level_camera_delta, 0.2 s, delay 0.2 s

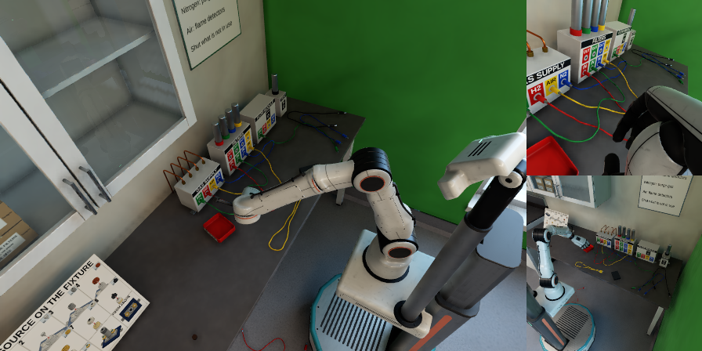R -167 1066 779, -31 94 12, 35 0 94, 9, tips 24 45 155, 25 89 157, 8 61 105, -14 57 94, -31 55 85. Base. Camera 2049, -5 73 68, 100 7 0

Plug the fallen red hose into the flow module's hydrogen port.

R501500500500500500499t500500500i499500500m500500500r500500500l500500500 B386499501
